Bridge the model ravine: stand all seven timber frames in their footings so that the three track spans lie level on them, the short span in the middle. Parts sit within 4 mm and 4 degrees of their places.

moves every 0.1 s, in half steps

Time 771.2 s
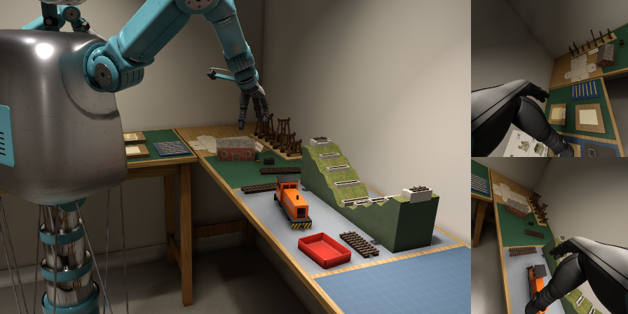C519 R512575554500600500553500585096t515488623i521606624m504606625e478485478 L362548682500600500447500415096t515512623i521394624m504394625e289535640

hold
B503500498
B510502491
B519503482
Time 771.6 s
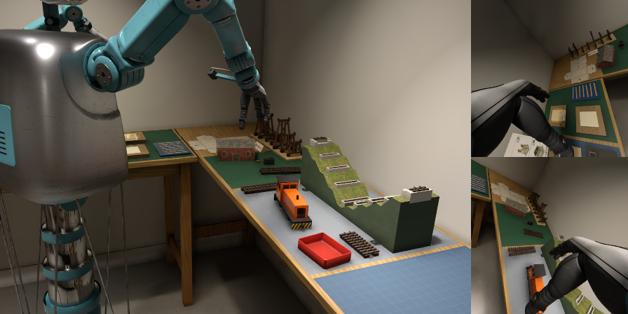C519 R513574553500600500555500584096t515488623i521606624m504606625e478485478 L365547684500600500445500416096t515512623i521394624m504394625e291535642

B529505473
B538506465
B546506457
B553507451
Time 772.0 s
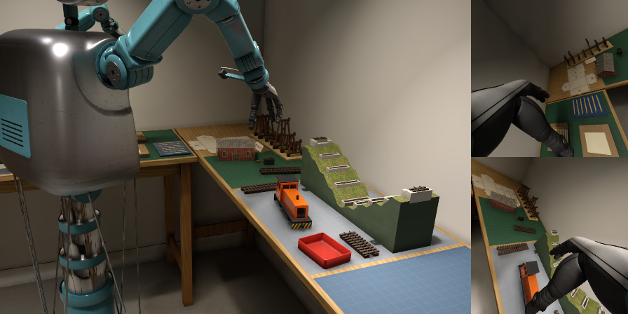C519 R522574553500600500564500577096t515488623i521606624m504606625e478485482 L390548701500600500436500423096t515512623i521394624m504394625e309535664

B558507446
B562508442
B565508439
B567508437
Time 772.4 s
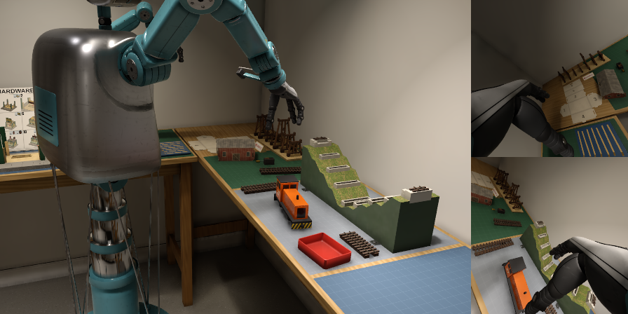C519 R534574551500600500575500566096t515488623i521606624m504606625e480485488 L427548718500600500425500434096t515512623i521394624m504394625e346535697

B568508437
B566508439
B563507441
B559507445
